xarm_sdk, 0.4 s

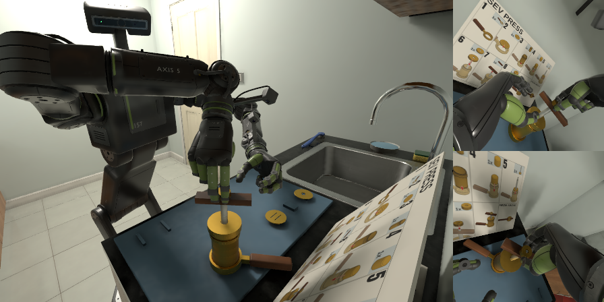R 550 -200 197, -1 0 -100, 41 -91 -1, 18, tips 15 31 123, 23 66 125, 6 62 124, -10 43 56, -22 42 51. L 568 -104 174, -8 -99 -14, -100 8 0, 44, tips 15 -18 125, 24 -76 125, 6 -76 125, -10 -40 66, -21 -39 59. Base. Camera 743 -488 420, -49 79 -37, 85 52 -3
right.set_servo_cartesian([549.9, -200.3, 197.5, -179.6, 0.5, 24.4])
right.set_gripper_position(161)
right.move_thumb(14.7, 30.9, 123.2)
right.move_index(22.9, 66.1, 125.3)
right.move_middle(6.0, 62.2, 123.7)
right.move_ring(-10.4, 42.9, 55.8)
right.move_little(-22.1, 41.9, 50.6)
left.set_servo_cartesian([567.8, -103.9, 174.1, -178.9, -81.9, -95.6])
left.set_gripper_position(387)
left.move_thumb(15.0, -17.5, 124.6)
left.move_index(23.7, -76.2, 125.3)
left.move_middle(5.9, -76.3, 125.0)
left.move_ring(-10.0, -40.2, 65.8)
left.move_little(-21.0, -38.7, 59.3)
base.move(0.0, 0.0, 0.0)

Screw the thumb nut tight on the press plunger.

right.set_servo_cartesian([549.8, -199.2, 200.5, -179.5, 0.2, 19.5])
right.set_gripper_position(30)
right.move_thumb(18.7, 53.9, 114.2)
right.move_index(21.9, 50.1, 119.3)
right.move_middle(5.2, 54.2, 120.0)
right.move_ring(-10.6, 43.2, 55.7)
right.move_little(-21.7, 41.9, 50.5)
left.set_servo_cartesian([567.4, -103.2, 174.5, -178.6, -81.9, -95.9])
left.set_gripper_position(389)
left.move_thumb(15.1, -17.3, 124.8)
left.move_index(23.8, -77.0, 125.1)
left.move_middle(5.9, -76.0, 124.7)
left.move_ring(-10.1, -40.4, 65.3)
left.move_little(-21.0, -39.1, 59.5)
base.move(0.1, -0.1, 0.0)
